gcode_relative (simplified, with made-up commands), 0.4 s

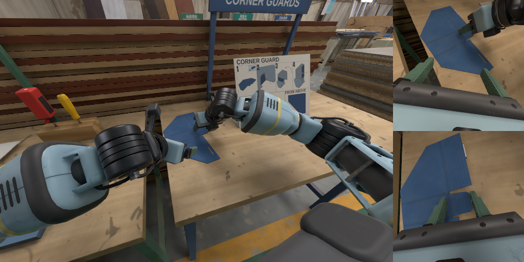R 652 -248 18, 57 7 -82, 0 -100 -9, 51. L 528 -102 80, 55 -54 -64, -70 -71 -1, 104. Base. Head -24 39. Camera 235 -35 373, 71 -32 -62, -41 -91 0

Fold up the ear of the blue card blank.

T1 G91 G1 X0.9 Y14.8 Z-0.1 A0.0 B0.0 C0.0 S50.4
